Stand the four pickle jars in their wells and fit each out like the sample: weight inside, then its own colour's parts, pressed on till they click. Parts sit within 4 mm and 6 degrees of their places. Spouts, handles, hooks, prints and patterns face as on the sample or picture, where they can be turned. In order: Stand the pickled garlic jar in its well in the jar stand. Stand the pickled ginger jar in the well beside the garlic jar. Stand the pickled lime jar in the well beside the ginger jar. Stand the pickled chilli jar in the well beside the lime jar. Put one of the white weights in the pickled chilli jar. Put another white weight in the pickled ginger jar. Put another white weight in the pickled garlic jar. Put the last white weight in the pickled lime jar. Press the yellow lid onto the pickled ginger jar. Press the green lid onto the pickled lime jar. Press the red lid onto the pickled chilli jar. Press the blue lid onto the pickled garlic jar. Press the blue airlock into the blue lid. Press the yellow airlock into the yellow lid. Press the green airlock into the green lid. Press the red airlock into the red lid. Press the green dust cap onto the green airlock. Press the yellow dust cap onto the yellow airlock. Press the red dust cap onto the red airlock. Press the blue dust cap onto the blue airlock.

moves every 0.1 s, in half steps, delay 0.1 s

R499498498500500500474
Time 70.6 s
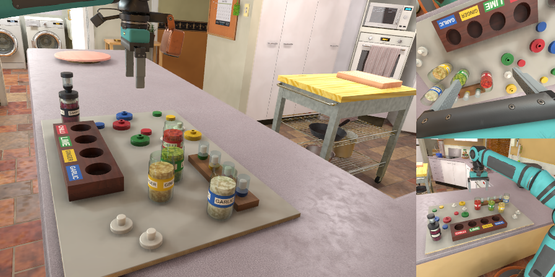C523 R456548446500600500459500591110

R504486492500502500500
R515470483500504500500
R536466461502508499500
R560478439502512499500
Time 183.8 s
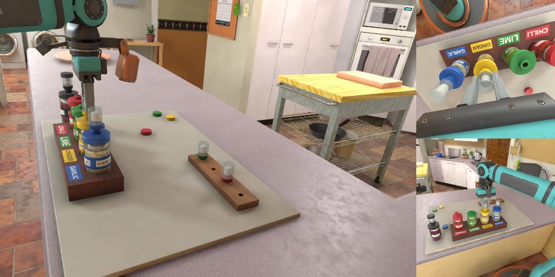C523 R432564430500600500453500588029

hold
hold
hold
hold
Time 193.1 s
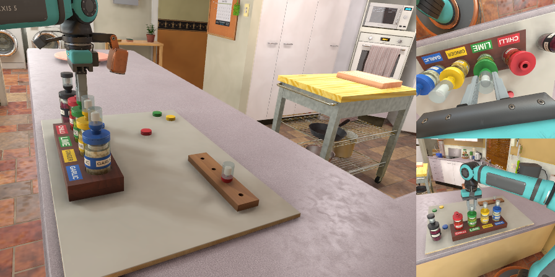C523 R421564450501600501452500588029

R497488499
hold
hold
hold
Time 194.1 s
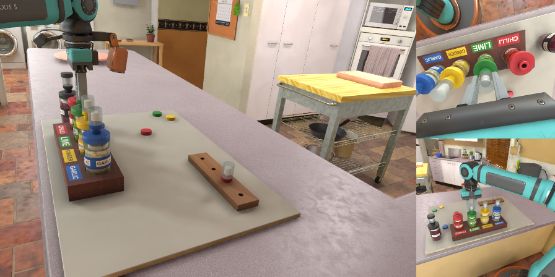C523 R421564450501600500452500588029

hold
hold
R499484498
R499456498
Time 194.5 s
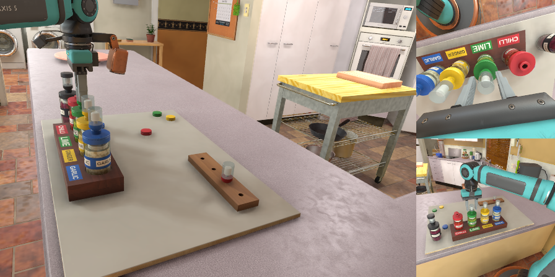C523 R420564450500600501452499588043

R505430497
R515414494
R540426484
R572454474
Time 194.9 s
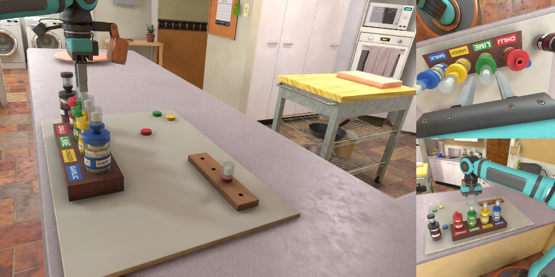C523 R421555450500600501452499588043

R601488464499500498506
R619514457
R626528454
R628538453
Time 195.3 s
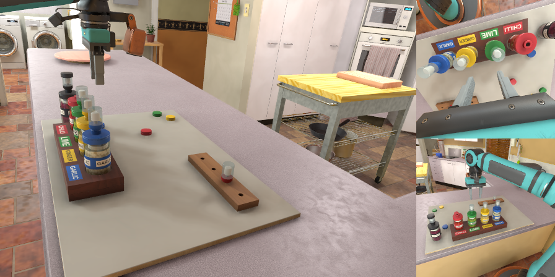C523 R435551445500600500452500588049

R629542455
R627544456
R627544456
R627544456
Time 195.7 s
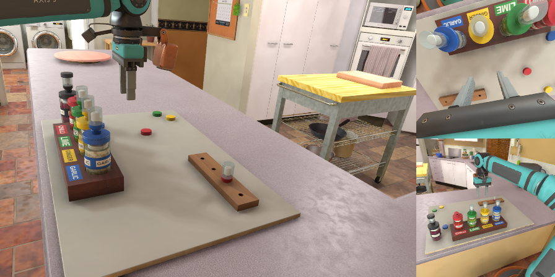C523 R456557438500600500452500588049

R629544455
R629542455
R629544455
R627544456
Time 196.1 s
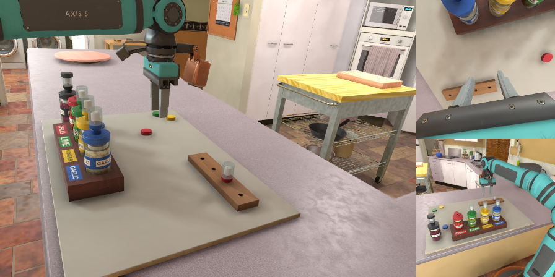C523 R477564431500600500452500588049

R627544456
R627544456
R626546457
R624550458
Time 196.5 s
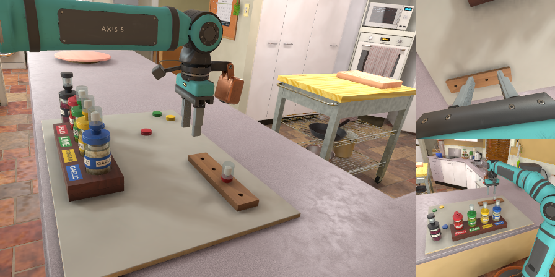C523 R498572424500600500452500588049

R609554461
R586554470
R556544479
R526526489
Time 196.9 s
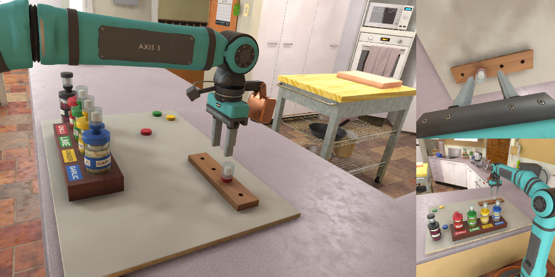C523 R517580418500600500452500588049

hold
R499500498500500500500
hold
hold
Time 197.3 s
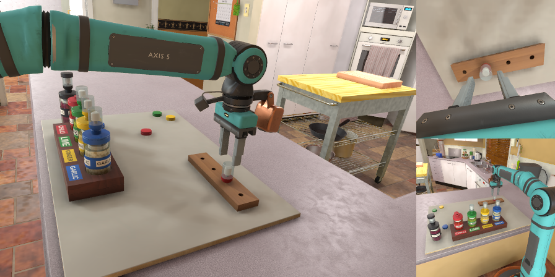C523 R520584417500600500452500588049

R500526500
R501550502
R501564502
R500554500
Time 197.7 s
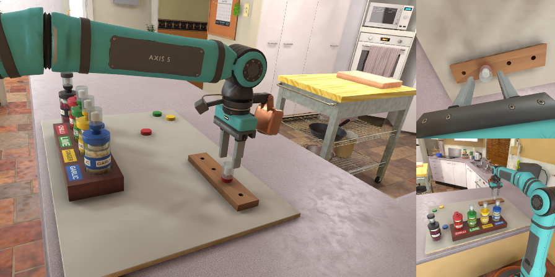C523 R521587417500600500452500588049

R497534499
R497518499
hold
hold
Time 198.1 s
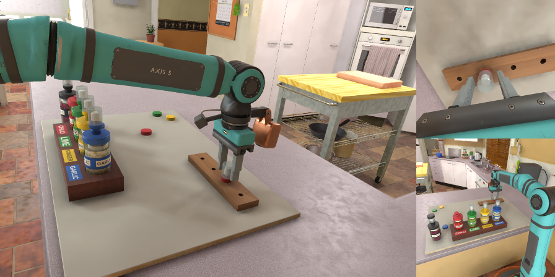C523 R521595417500600500452500588049

hold
R499498498500500500460
R499498498500500500460
R499498498500500500460
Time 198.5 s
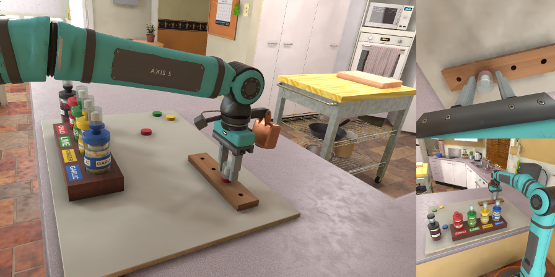C523 R521595417500600500452500588032

R497498499500500500490
R497484499500500500490
R497456499500500500490
R486428505
R463408516
